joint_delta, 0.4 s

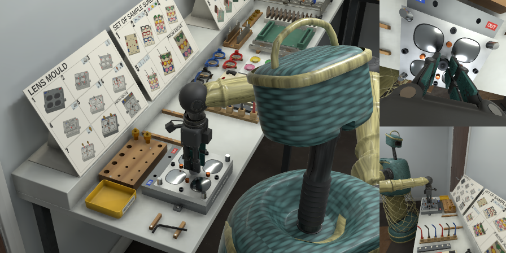R joints 98 42 82 115 -87 -85 35, 673 -102 91, 0 0 -100, 61 -79 1, 22. Torso joints 584. Base. Camera -404 477 1115, 72 -37 -59, -47 -88 -1

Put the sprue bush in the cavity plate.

R499499500499500500499512 B500500500
